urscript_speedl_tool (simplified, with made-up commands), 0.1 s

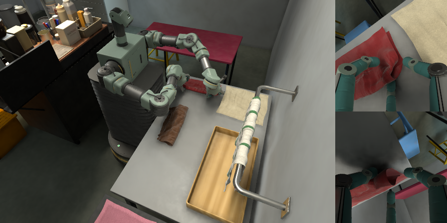R 62 955 1148, 24 82 52, -12 -51 85, 56, tips 0 -37 147, 31 18 147, -31 18 147. L 263 958 1056, 23 82 52, 90 2 -44, 51, tips 0 33 146, 28 -16 147, -30 -17 147. Base. Camera 1769, -3 73 68, 100 4 0

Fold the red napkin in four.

right: speedl(in_tool([0.007, 0.005, -0.005, 0.00, 0.00, 0.00]), a=5)
right: rq_move(150)
right: set_thumb([0.000, 0.000, 0.000])
right: set_index([0.000, 0.000, 0.000])
right: set_middle([0.000, 0.000, 0.000])
left: speedl(in_tool([0.003, 0.004, -0.004, 0.00, 0.00, 0.00]), a=5)
left: rq_move(165)
left: set_thumb([0.000, 0.000, 0.000])
left: set_index([0.000, 0.000, 0.000])
left: set_middle([0.000, 0.000, 0.000])
set_base([0.000, 0.000, 0.00])
